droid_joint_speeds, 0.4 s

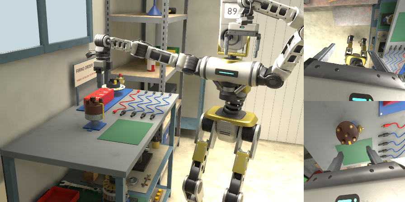R joints 122 61 -112 62 -81 103 73, 468 -501 1076, 0 -1 -100, -96 -27 0, 70. L joints 157 26 -112 87 148 -106 57, 323 110 1272, 0 0 -100, 0 -100 0, 110. Torso joints 383. Base. Camera 1586 424 1455, -82 -48 -31, -51 86 3

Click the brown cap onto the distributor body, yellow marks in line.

done
